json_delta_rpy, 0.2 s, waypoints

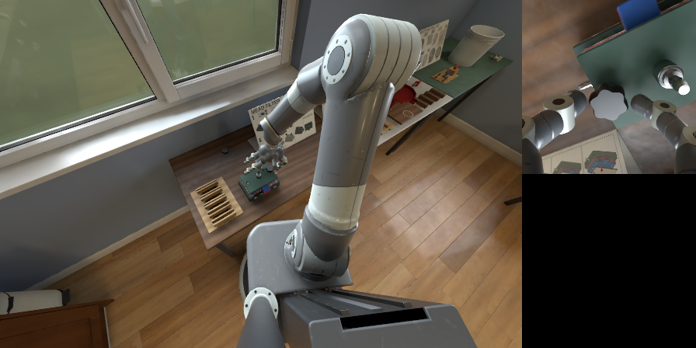R 479 58 867, 0 0 -100, 3 100 0, 47, tips 0 -36 176, 30 124 157, 0 34 178, -30 124 157. Base. Camera 7 150 1605, 51 -5 -86, -9 -100 0

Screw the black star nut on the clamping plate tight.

{"arm": {"position": {"x": 0.3, "y": -0.3, "z": -1.1}, "rotation": {"roll": 0.0, "pitch": 0.0, "yaw": 26.0}, "thumb": {"thumb_x": 0.0, "thumb_y": 0.3, "thumb_z": 0.0}, "index": {"index_x": 0.0, "index_y": -0.1, "index_z": 0.2}, "middle": {"middle_x": 0.0, "middle_y": -0.7, "middle_z": -0.1}, "ring": {"ring_x": 0.0, "ring_y": -0.1, "ring_z": 0.1}}}
